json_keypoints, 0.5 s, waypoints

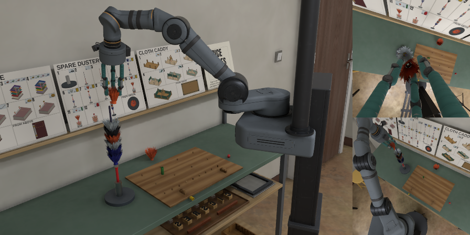R 668 146 519, 24 -20 -95, 50 -81 30, 44. Base. Camera -136 1270 888, 40 -85 -35, -91 -41 -4
{"arm": {"points": [639.2, 170.3, 633.2, 652.0, 172.2, 509.8, 683.8, 120.4, 528.7]}, "base": [0.0, 0.0, 0.000]}

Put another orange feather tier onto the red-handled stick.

{"arm": {"points": [651.4, 170.5, 632.6, 665.3, 169.2, 509.9, 694.4, 121.9, 527.5]}, "base": [0.1, -0.1, 0.000]}
